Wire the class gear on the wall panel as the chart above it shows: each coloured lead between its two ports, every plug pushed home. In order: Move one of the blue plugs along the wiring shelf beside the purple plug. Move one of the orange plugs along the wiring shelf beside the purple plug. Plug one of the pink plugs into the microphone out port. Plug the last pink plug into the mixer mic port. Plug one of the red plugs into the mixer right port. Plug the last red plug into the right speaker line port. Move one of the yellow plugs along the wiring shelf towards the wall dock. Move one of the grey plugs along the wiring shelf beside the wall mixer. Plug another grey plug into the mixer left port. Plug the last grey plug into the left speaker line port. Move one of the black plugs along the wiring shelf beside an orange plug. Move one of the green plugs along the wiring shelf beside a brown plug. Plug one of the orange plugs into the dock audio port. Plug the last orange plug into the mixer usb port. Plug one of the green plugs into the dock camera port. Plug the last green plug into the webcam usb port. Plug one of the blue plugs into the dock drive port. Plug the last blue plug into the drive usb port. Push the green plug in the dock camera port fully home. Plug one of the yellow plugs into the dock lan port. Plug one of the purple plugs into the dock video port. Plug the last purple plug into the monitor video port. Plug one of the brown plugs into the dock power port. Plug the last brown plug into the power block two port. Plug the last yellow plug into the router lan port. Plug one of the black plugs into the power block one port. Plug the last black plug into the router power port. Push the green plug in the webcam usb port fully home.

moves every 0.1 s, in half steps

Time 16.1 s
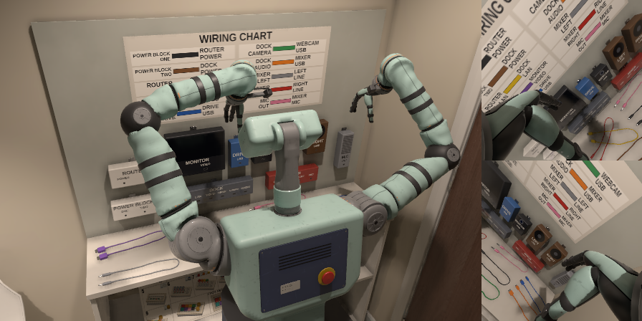C529 R604610529500600500465500594081t513490603i518589604m503590605e649621477 L497609503500600500535500406081t513510603i518411604m503410605e444580441

R499496496 L498498497
hold
R499496498502500499500
R499496498504500499500
R499496498504500499500
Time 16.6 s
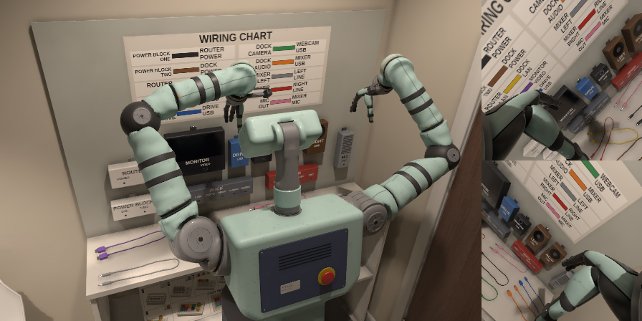C529 R604609530500600502465498594081t513490603i518589604m503590605e649621477 L497609503500600500535500406081t513510603i518411604m503410605e444580441

R500494500504500499500
R499494503509498499500e500508507
R498494504512498499500
R496492505512498499500e499512513
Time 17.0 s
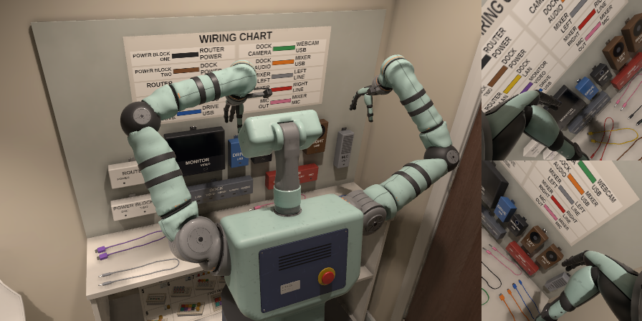C529 R604609531500600508464492593081t513490603i518589604m503590605e649623478 L497609503500600500535500406081t513510603i518411604m503410605e444580441

R495492506512496499500e499514516
R490488507513496498500e495510518
R487486509515496497500e494508519
R480484509517492496500e491508523
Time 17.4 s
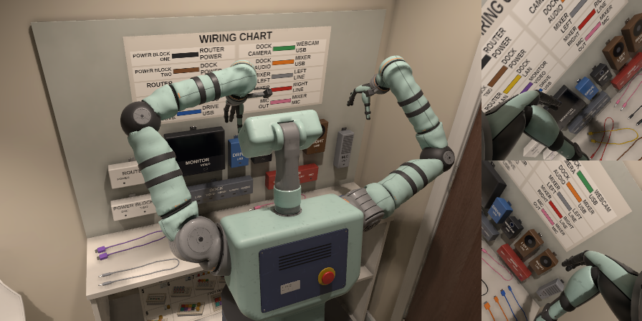C529 R602607534502598519460484590081t513490603i518589604m503590605e649625482 L497609503500600500535500406081t513510603i518411604m503410605e444580441

R472482509518490495500e490506524
R467476508520490494500e484502530
R461472507521490495500e481502535
R454474517515482497500e471502546
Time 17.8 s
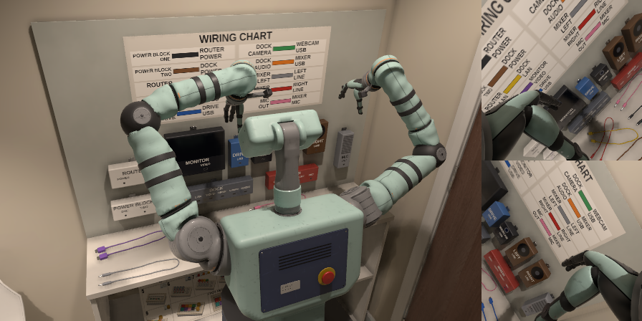C529 R594602538504594533452473584081t513490603i518589604m503590605e645625488 L497609503500600500535500406081t513510603i518411604m503410605e444580441

R441484541500464500500e456508567
R415494563489446502500e431504586
R381496570484434499500e405494595
R355490558490432492500e388472584
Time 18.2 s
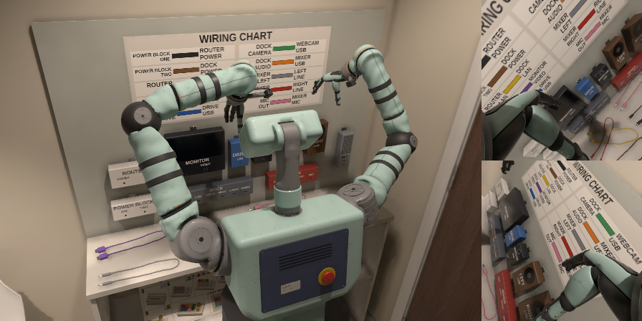C529 R573601551494597523421481559081t513490603i518589604m503590605e631624505 L498609504500600500535500406081t513510603i518411604m503410605e444580441

R338480533498434487500e381452563 L497496495
R336472508505440482500e375444545
R344462488511448480500e377432522
R357460475516454477500e384428500
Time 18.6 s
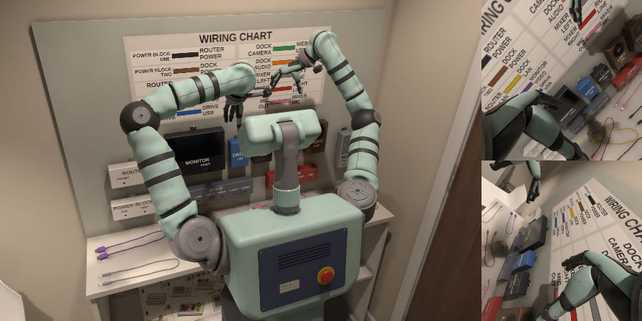C529 R538595553499597525402494519081t513490603i518589604m503590605e604610514 L497609503500600500535500406081t513510603i518411604m503410605e444580441

R375460467520462476500e392432484
R393458464522470480500e406434470
R412460464524476481500e419442463
R431460463523480484500e432450462
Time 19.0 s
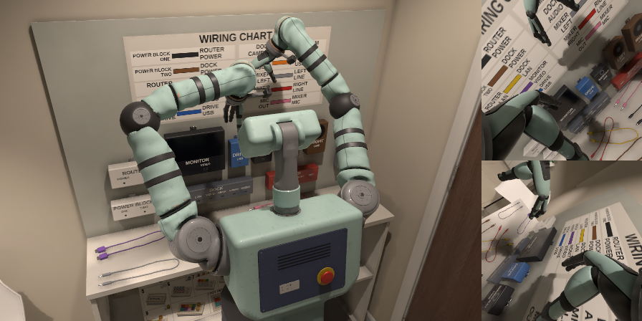C529 R518587548508592539400509500081t513490603i518589604m503590605e582595508 L497609503500600500535500406081t513510603i518411604m503410605e444580441

R447464466520486486500e445460463
R464470472516490489500e457470466
R476476480513494494500e471480476
R487486487508496497500e484490487
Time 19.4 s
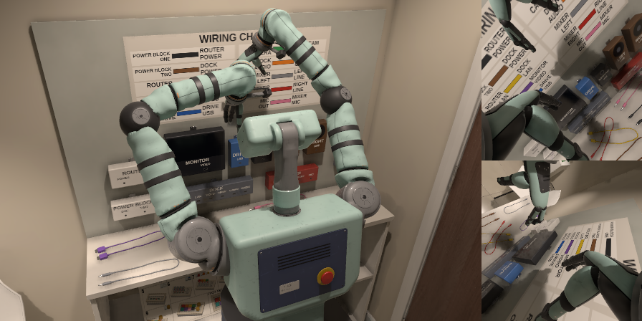C529 R509580542512585551402518493081t513490603i518589604m503590605e573587501 L497609503500600500535500406081t513510603i518411604m503410605e444580441

R497494495
R501496497
hold
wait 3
R502496496
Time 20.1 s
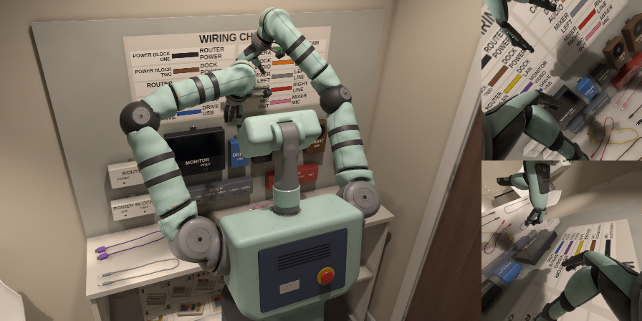C529 R508580542512585552402518492081t513490603i518589604m503590605e572587500 L497609503500600500535500406081t513510603i518411604m503410605e444580441

R503496493
hold
hold
hold
B500499500
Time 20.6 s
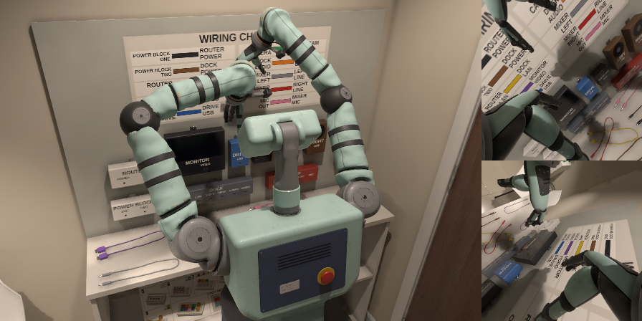C529 R508580541512585552402518492081t513490603i518589604m503590605e573587500 L497609503500600500535500406081t513510603i518411604m503410605e444580441

B499493500
B498484500
B497474500
B496465500
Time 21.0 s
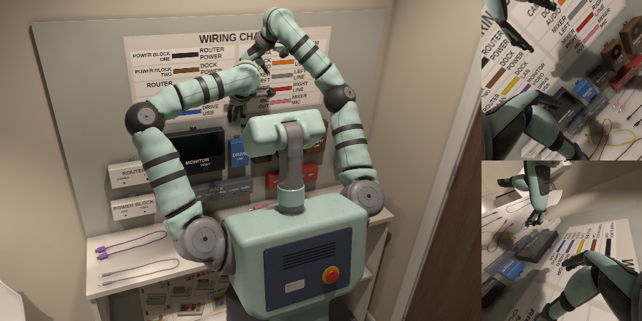C529 R511580542513585552402519492081t513490603i518589604m503590605e580587502 L500609504501600500535500406081t513510603i518411604m503410605e451580442

B495457499
B494450499
B493443500
B492439500
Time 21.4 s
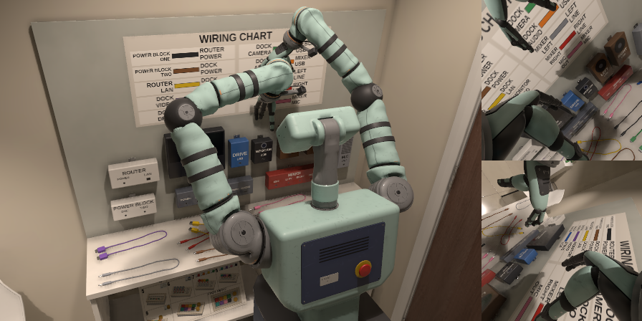C529 R536580548512585552402519493081t513490603i518589604m503590605e601587507 L525609510500600500535500406081t513510603i518411604m503410605e472580448

B492436499
B492434499
B492433500
B492434500
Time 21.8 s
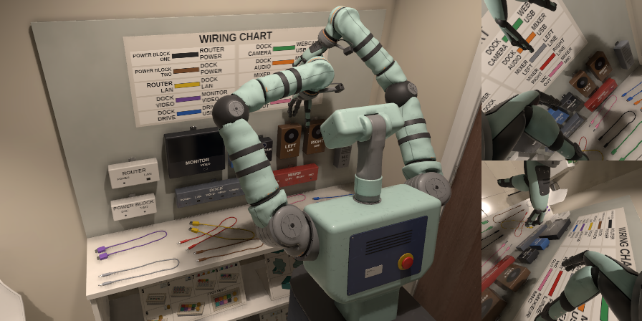C529 R561580554512585552402518493081t513490603i518589604m503590605e629587513 L550609516500600500535500406081t513510603i518411604m503410605e500580454

B493436499
B493440499
B493445499
B494451500
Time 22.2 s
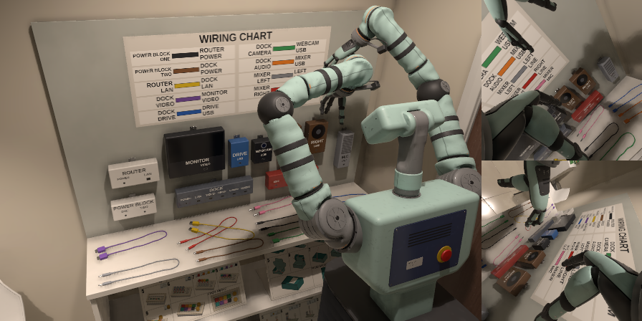C529 R592580562512585552402518493081t513490603i518589604m503590605e656587519 L581609523500600500534500406081t513510603i518411604m503410605e526580461

B495459500
B496467500
B497476500
B498485500
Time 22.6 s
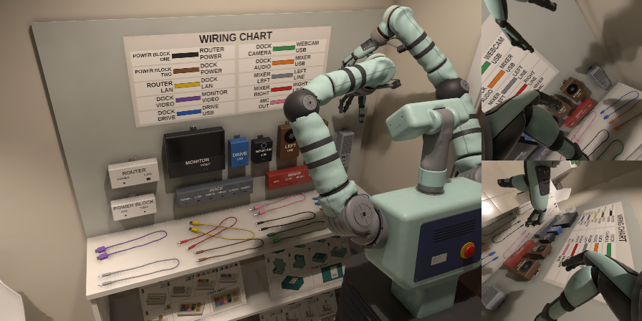C529 R607580565512585552402518493081t513490603i518589604m503590605e670587523 L596609527500600500534500406081t513510603i518411604m503410605e541580464

hold
R492498498 B501504500
B501509500
B501508500
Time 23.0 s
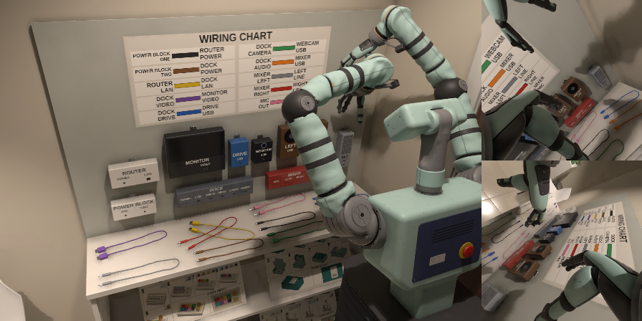C529 R605580565512585552402518493081t513490603i518589604m503590605e669587523 L593609526500600500534500406081t513510603i518411604m503410605e540580464

hold
hold
hold
hold
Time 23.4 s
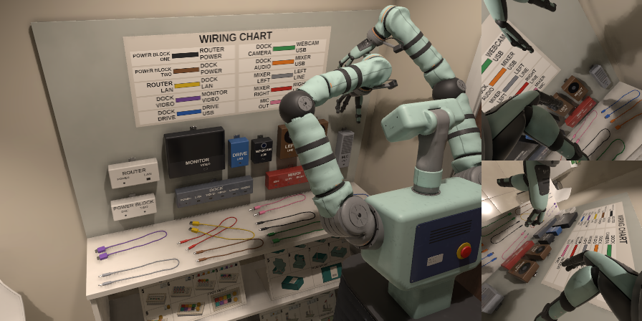C529 R604580564512585552402518493081t513490603i518589604m503590605e668587522 L592609526500600500534500406081t513510603i518411604m503410605e539580464

hold
hold
hold
hold
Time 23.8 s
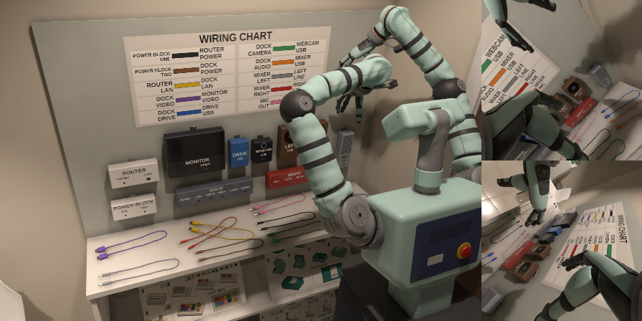C529 R604580564512585552402518493081t513490603i518589604m503590605e668587522 L592609526500600500534500406081t513510603i518411604m503410605e539580464

hold
hold
hold
hold
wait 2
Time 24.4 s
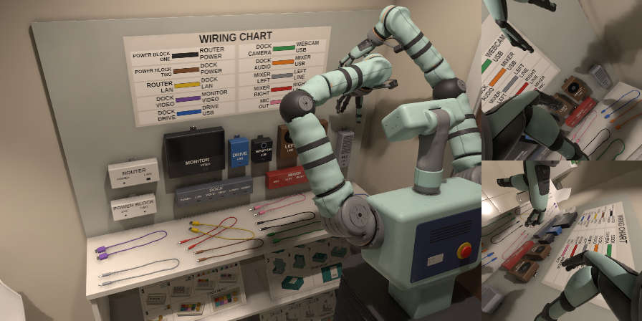C529 R604580564512585552402518493081t513490603i518589604m503590605e668587522 L592609526500600500534500406081t513510603i518411604m503410605e539580464

hold
Li499500500m500511500
Li497500500m500533492
Li496500500m501548473
Li496500500m502541461
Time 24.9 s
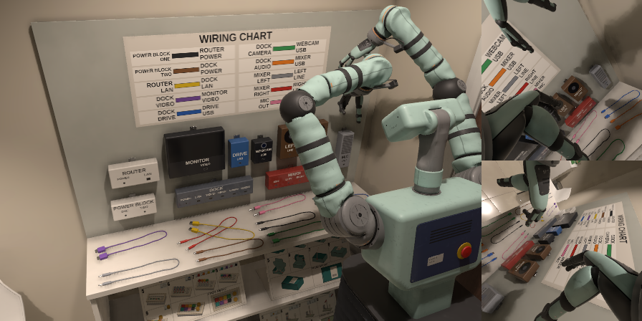C529 R604580564512585552402518493081t513490603i518589604m503590605e668587522 L592609526500600500534500406067t513510603i515411604m504451590e539580464

Lm502521465
hold
hold
hold
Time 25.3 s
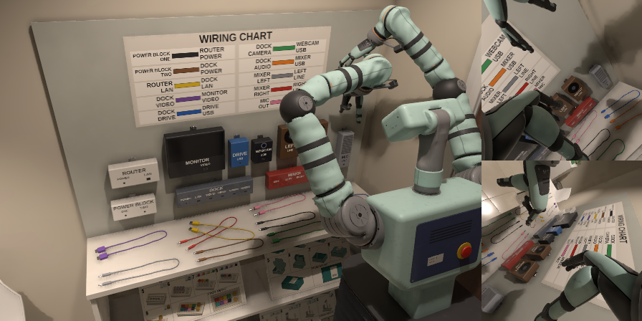C529 R604580564512585552402518493081t513490603i518589604m503590605e668587522 L592609526500600500534500406060t513510603i513412604m505463563e539580464

L500522514502512511500t500496501i500505501
L501548533502524520500t500492500i500510497
L501556540501526523500t500489496i500512492
L502556538504528524500t500487490i500509489
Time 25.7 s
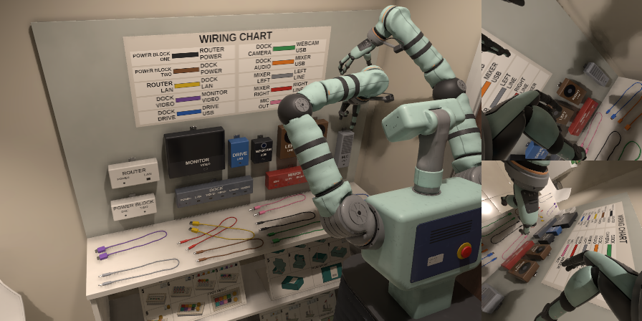C529 R604580564512585552402518493081t513490603i518589604m503590605e668587522 L592619533486599502518505402044t513501602i513426601m505463563e538584470

L501556536504528524500t500487487i500509488
L499556534503528522500t500489490i500510493
L501556536503528522500t501489494i501511496
L501556536504526524500t501490498i501509499
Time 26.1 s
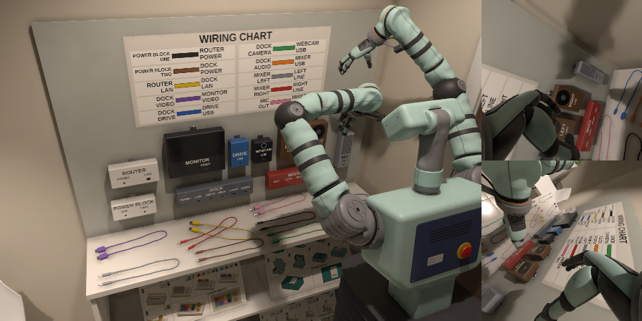C529 R604580564512585552402518493081t513490603i518589604m503590605e668587522 L592630541471595508498508400026t513488591i513436592m505463563e537593480

L501556536504526524500t501495499i501505500
L501556536503528522500i501504500
L501556536505528521500
L499558534506528523500i500502500
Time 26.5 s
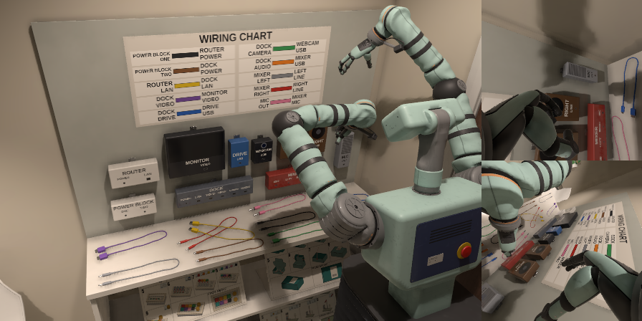C529 R604580564512585552402518493081t513490603i518589604m503590605e668587522 L591645551456588520473508404018t514483590i515442592m505463563e537603488

L498564536504526524500t500497500
L499574537503524522500t500496500
L499584537502520520500t499499500i500502499
L495592532502512518500t500495498i501507497m500500498
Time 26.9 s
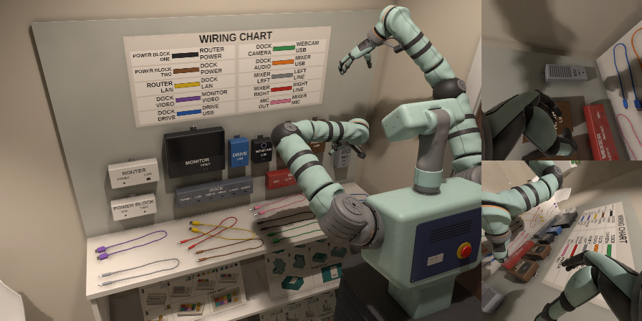C529 R604580564512585552402518493081t513490603i518589604m503590605e668587522 L590662560446579529457504410014t514480590i514443591m505463562e537615495

L495598525502500511500t500499500i500501500m500501500
L495600518502492503500t501495499i501504499m500500499
L496600515503488501500t500501501i499496502m500500501
L495600513500486500500t500501501
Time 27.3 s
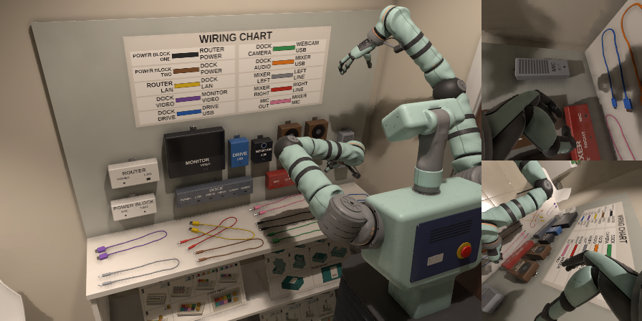C529 R604580564512585552402518493081t513490603i518589604m503590605e668587522 L589685565442577526462503407010t514477590i515445591m505463562e540629501

L494600512500484500500
L494600512502486499500
L495598513502492499500
L493596515
